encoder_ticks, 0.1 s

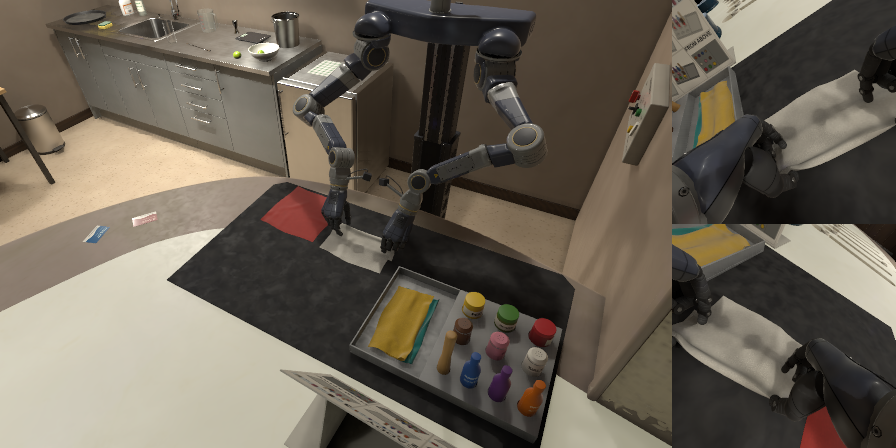R joints 43 51 -99 88 31 -57 61, 505 -91 24, -13 18 -98, 99 1 -13, 24, tips 15 20 124, 15 73 125, 6 44 74, -10 40 66, -21 39 59. L joints 32 72 -118 86 40 -45 86, 507 76 25, -14 -17 -98, -99 2 14, 24, tips 15 -20 124, 15 -74 125, 7 -43 74, -10 -40 66, -22 -39 59. Torso joints 790. Base. Camera 1401 453 989, -62 -40 -67, -51 86 -4
2537,2626,927,3045,2397,1400,2744,24,15,20,124,15,73,125,6,44,74,-10,40,66,-21,39,59,2410,2869,710,3031,2504,1534,3023,24,15,-20,124,15,-74,125,7,-43,74,-10,-40,66,-22,-39,59,790,0,0,2048

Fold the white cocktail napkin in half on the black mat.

2537,2625,927,3045,2396,1400,2744,24,15,20,124,14,73,125,6,44,74,-10,40,66,-21,39,59,2410,2867,709,3029,2502,1535,3024,24,15,-21,124,15,-73,125,7,-43,75,-10,-40,66,-21,-39,60,790,0,0,2048
